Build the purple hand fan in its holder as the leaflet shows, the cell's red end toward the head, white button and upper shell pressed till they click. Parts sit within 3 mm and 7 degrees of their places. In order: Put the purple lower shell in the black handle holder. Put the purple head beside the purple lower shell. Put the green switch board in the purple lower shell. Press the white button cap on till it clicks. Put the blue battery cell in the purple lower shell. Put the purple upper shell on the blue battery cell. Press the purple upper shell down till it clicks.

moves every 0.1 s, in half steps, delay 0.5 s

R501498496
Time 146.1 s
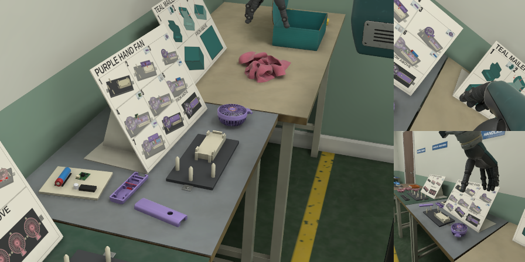C529 R555628657500600500408501539096t515488623i521606624m504606625r487607622l472604602e655550656

hold
Ri501500500r500489501l500498501
Ri502500500m501500500r500458494l502476507
Ri502500500m502500500r502437467l506446496
Rm502500500r503449447l507439468
Rr502477457l505461455
Rl501489465
Rr500500496l500500486
Rr500500498l501500497
Rr500500498l501500498 B500503500
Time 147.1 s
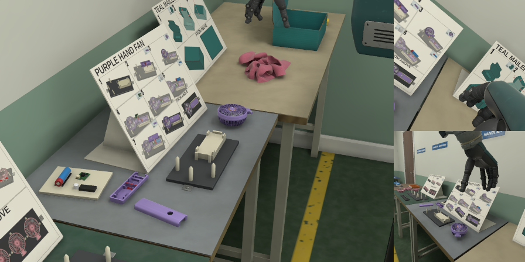C529 R555628657500600500408501539096t515488623i523605624m505606625r488562613l474577609e655550656

Rr500500498 B499512500
R499500496r500500498 B497524500
Rr500500498l500500499 B496537500
Rl500500499 B495548500
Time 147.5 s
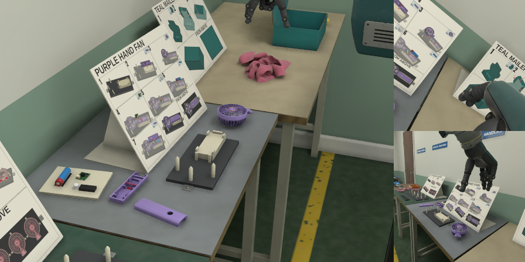C529 R555628657500600500408500539096t515488623i523606624m506606625r490539571l478538563e655550656

B495556500
Rr500501499l500501499 B494563500
B493567500
B493569499
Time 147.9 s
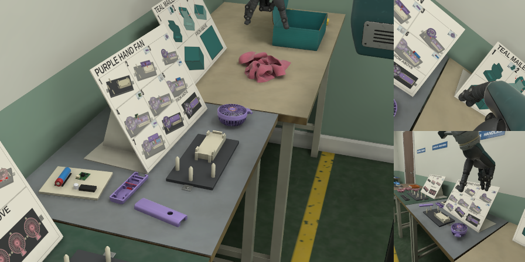C529 R554629652500600499408501539096t515488623i523606624m506606625r490539568l479538561e653551648

B493568499
B494565500
B494560500
B495552500
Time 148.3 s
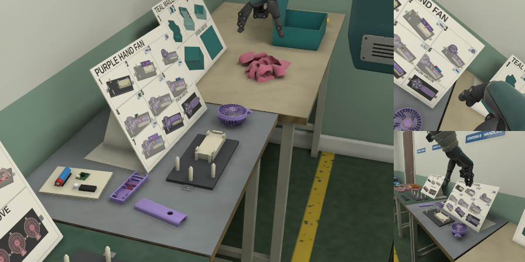C529 R547628632500600500408500539096t515488623i523606624m506606625r490540567l479539560e647551631

B495543500
B497533500
B498521500
hold
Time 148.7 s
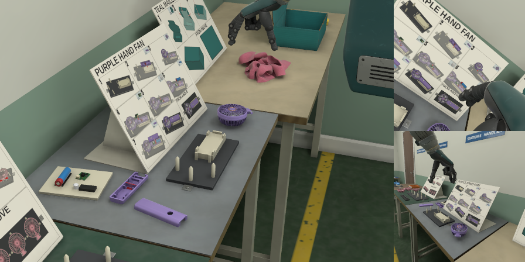C529 R539628605500600500408500539096t515488623i523606624m506606625r490540566l479539560e639551604

hold
hold
hold
hold
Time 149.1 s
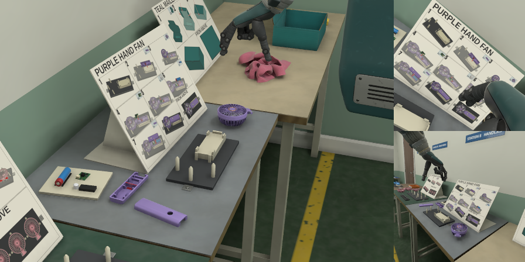C529 R534628587500600500408500539096t515488623i523606624m506606625r490540566l479539560e634550586

hold
hold
hold
hold
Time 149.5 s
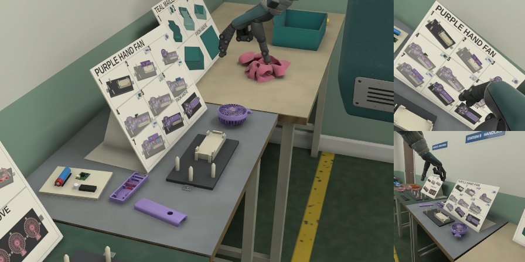C529 R534629587500600499408501539096t515488623i523606624m506606625r490540566l479539560e633550584

hold
hold
R480512477t500505501i500491501m500494500
R460526455t500511501i500486501m500489500
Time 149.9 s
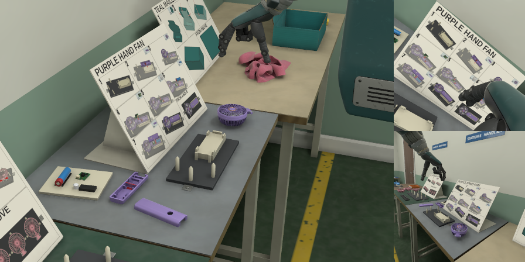C529 R533628585500600500408500539096t515488623i523606624m506606625r490540566l479539560e633551584

R440542438t500511501i501486500m500488500
R432548431t500512500i501489500m500488500
R428552426t500512500i500489500m500488500
R428552426t500512500i500494500m500488500
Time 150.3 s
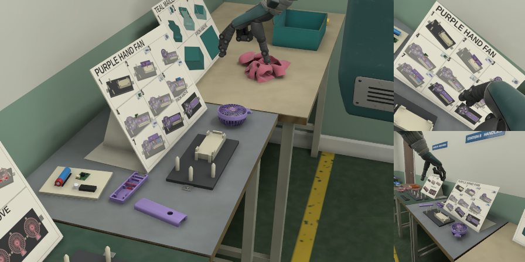C529 R533628586500600500408501539096t515488623i523606624m506606625r490540566l479539560e633551584

R429554428t500506500i500496500m500495500
R430556431t499500500m501500500
R431558433t500506500i500495500m500497500r500500499l500500499
R431558433t500501500i500499500m500498500l501500500
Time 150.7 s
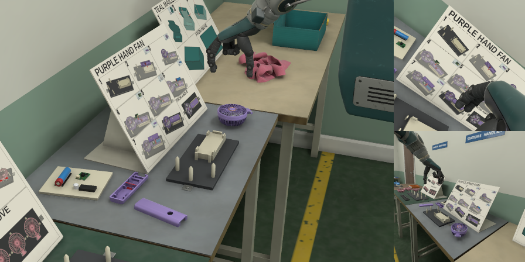C529 R523636575500600499408501539076t515500624i524589625m506593625r490540566l479539560e623570590

R428560436t501505500i500498500m500497500
R427560440t500499500i500502500m500499500
R425562448
R420562455
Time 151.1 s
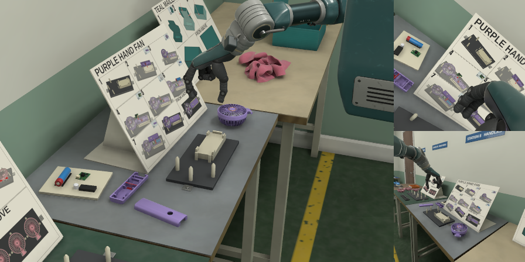C529 R508647561500600499408501539058t515510624i524582625m506584625r490540566l479539560e605598589

R418564462m500501500
R418566469
R420564476
R426560482501502503500
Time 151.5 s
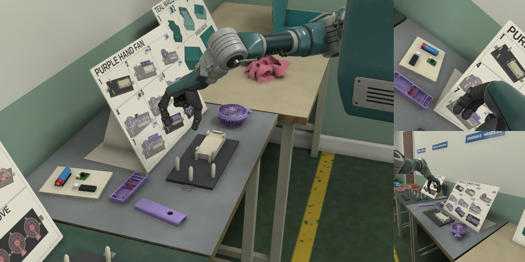C529 R493660549501600500408501539052t515514624i524580625m506581625r490540566l479539560e587615581

R445550488
R466540493e468500481
R486522498
hold
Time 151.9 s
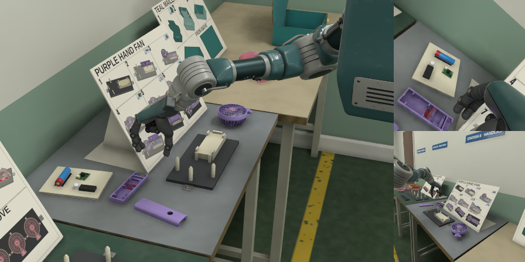C529 R474675540501600500408501539054t515512624i524581625m506581625r490540566l479539560e569625567

hold
R503500499
hold
hold
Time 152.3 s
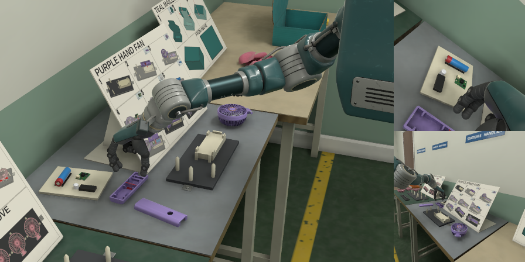C529 R463685538501600500408500540054t515512624i524581625m506582625r490540566l479539560e561626562

R501500496
hold
hold
hold
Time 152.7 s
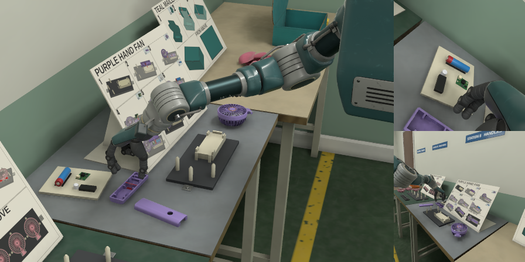C529 R463685538500600500408500540054t515512624i524581625m506582625r490540566l479539560e562626562

R502516501e496496501
R501532504501502498500e492496499
R501542504e490496499
R499540502e487494500
R498530499e489494501
R499520497e492496499
R501510496e496498499
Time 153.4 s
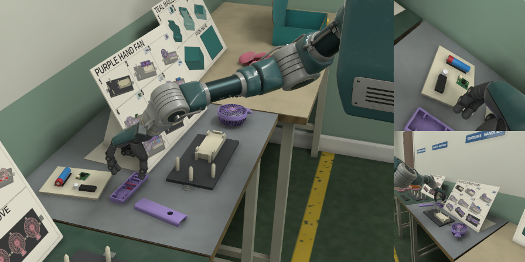C529 R463688538500600500408500540054t515512624i524581625m506582625r490540566l479539560e561626562

hold
hold
hold
hold
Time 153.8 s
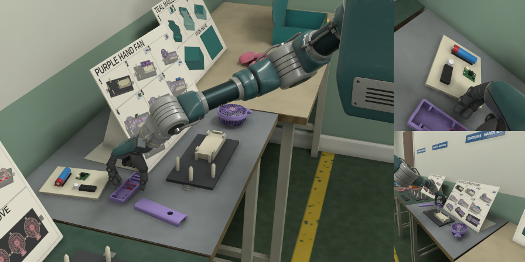C529 R463695539501600500409501541054t515512624i524581625m506582625r490540566l479539560e559625562

hold
hold
R501498496
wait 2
Rt500505500i500495500m500495500
hold
Rt500505500i500495500m500495500
Rt500504500i500495500m500495500
Rt500504500i500495500m500495500
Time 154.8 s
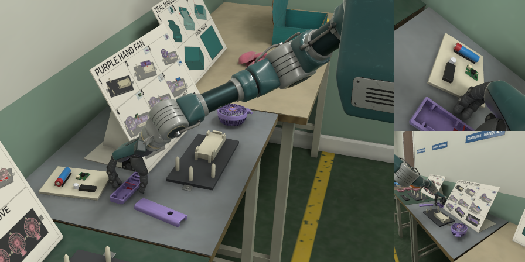C529 R463696539501600500409501540054t515512624i524581625m506582625r490540566l479539560e559625562

Rt500504500i500495500m500495500
Rt500504500i500495500m500495500
Rt500499500i500498500m500495500
Rt500506499i500498499m500498499l500500499
